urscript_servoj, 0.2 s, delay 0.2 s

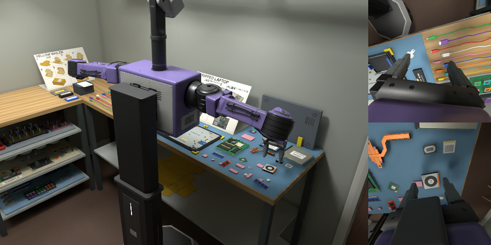R joints 98 100 60 120 -78 -85 46, 352 -439 66, 0 0 -100, 2 -100 0, 66. L joints 88 112 79 135 -70 -96 23, 301 419 131, 0 0 -100, 50 87 0, 94. Torso joints 840. Base. Camera -841 -836 840, 70 55 -45, 62 -78 1
servoj([1.7135, 1.7367, 1.0434, 2.0982, -1.3654, -1.4829, 0.8091]) # right
rq_move(76) # right
servoj([1.5397, 1.9572, 1.3720, 2.3604, -1.2156, -1.6811, 0.4004]) # left
rq_move(0) # left
set_torso([0.840])
set_base([0.000, 0.000, 0.0000])

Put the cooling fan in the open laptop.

servoj([1.6983, 1.7521, 1.0206, 2.1071, -1.4071, -1.4454, 0.7989]) # right
servoj([1.5396, 1.9579, 1.3724, 2.3617, -1.2156, -1.6816, 0.4011]) # left
set_base([0.000, 0.000, 0.0001])
